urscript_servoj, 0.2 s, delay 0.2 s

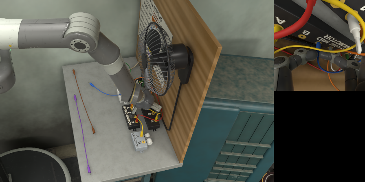R joints 29 73 15 88 97 21 109, 736 -79 54, 55 31 -78, -49 87 0, 2, tips 0 -16 160, 30 95 176, 0 9 162, -30 95 176. Torso joints 958. Base. Camera 222 -960 1211, 30 61 -73, 93 -37 7
servoj([0.5029, 1.2802, 0.2541, 1.5411, 1.6861, 0.3671, 1.9013])
rq_move(252)
set_thumb([0.000, -0.016, 0.160])
set_index([0.030, 0.095, 0.176])
set_middle([0.000, 0.009, 0.162])
set_ring([-0.030, 0.095, 0.176])
set_torso([0.958])
set_base([0.000, 0.000, 0.0000])

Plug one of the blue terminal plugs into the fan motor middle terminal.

servoj([0.5027, 1.2775, 0.2537, 1.5457, 1.7023, 0.3708, 1.8821])
rq_move(223)
set_thumb([0.000, -0.023, 0.157])
set_index([0.030, 0.119, 0.161])
set_middle([0.000, 0.021, 0.160])
set_ring([-0.030, 0.122, 0.159])
set_base([0.000, 0.000, 0.0003])
